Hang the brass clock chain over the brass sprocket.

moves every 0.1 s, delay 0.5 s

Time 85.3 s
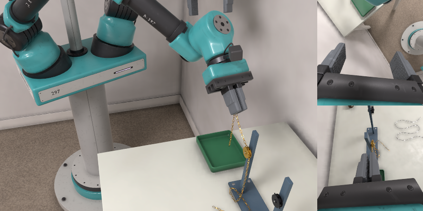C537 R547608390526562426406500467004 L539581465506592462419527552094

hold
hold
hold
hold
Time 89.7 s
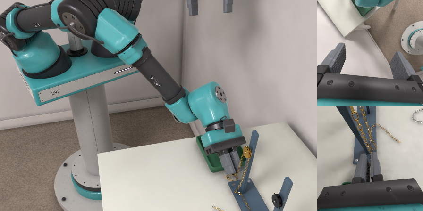C537 R549651383527557423405500467012 L539581465506592462419527552094

R493482517500500500540
R490477517500500500540
R490470515501500500539
R489467511
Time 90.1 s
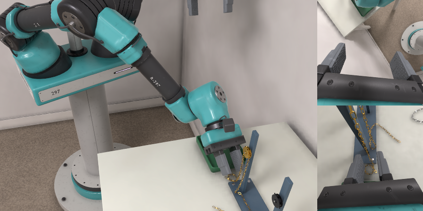C537 R549651384527557423405500467033 L539581465506592462419527552094

R488465508501500501500
R488463507502499501500
R488461506502499501500
R487461503502499501500
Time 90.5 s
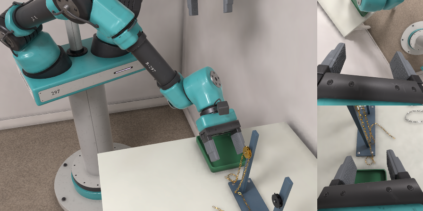C537 R546642391527557423406500467069 L539581465506592462419527552094

R487459502503499501500
R487460501503499501500
R488462500502499501500
R490470498502500501500
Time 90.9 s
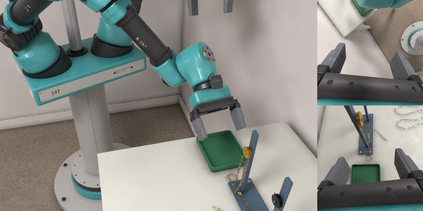C537 R541626395527559424406500466094 L539581465506592462419527552094

R493478498502500501500
R496487499
hold
hold
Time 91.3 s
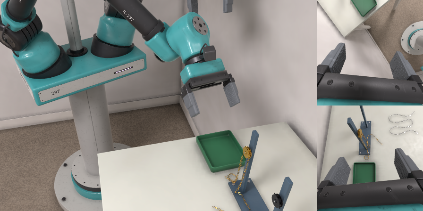C537 R535609396528562427407500464094 L539581465506592462419527552094

hold
hold
hold
hold
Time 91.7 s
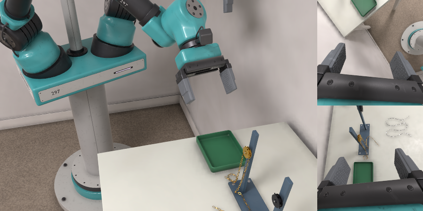C537 R532600396528564428407500464094 L539581465506592462419527552094

hold
hold
hold
hold
